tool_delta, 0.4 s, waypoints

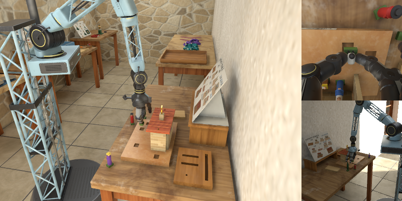R -66 692 1151, 1 100 7, 24 -7 97, 11, tips 0 -19 175, 30 95 176, 0 15 178, -30 95 176. Camera 789, -1 45 90, 100 2 0

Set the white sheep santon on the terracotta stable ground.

R500498522501500497489t500508497m500486494r500500500
